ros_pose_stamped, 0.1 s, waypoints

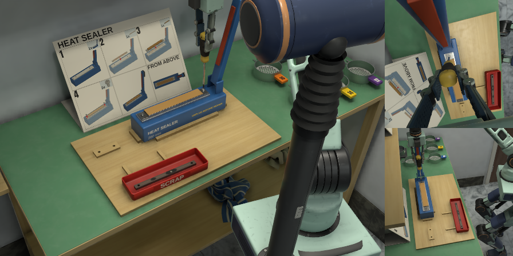R 625 52 1028, 0 -1 -100, -96 -29 0, 31. Camera -561 508 1806, 70 -25 -66, -32 -95 2
pose: {position: {x: 0.6253, y: 0.0518, z: 1.0284}, orientation: {x: 0.804, y: -0.594, z: 0.001, w: 0.003}}
gripper: {position: 0.0309}

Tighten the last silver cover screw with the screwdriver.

pose: {position: {x: 0.6236, y: 0.0513, z: 1.0282}, orientation: {x: 0.964, y: -0.266, z: -0.004, w: 0.002}}
gripper: {position: 0.0000}
